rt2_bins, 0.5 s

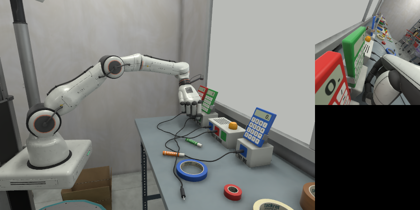R 738 222 35, 13 1 -99, 8 -100 0, 0, tips 22 55 153, 26 78 156, 10 64 89, -15 61 79, -31 59 72. Base. Camera 493 -757 401, 4 96 -27, 100 -4 0

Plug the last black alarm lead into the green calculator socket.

0 125 128 127 128 129 136 255 127 128 128 128 128 128 128 128 128 128 128 128 128 128 128 128 128 128
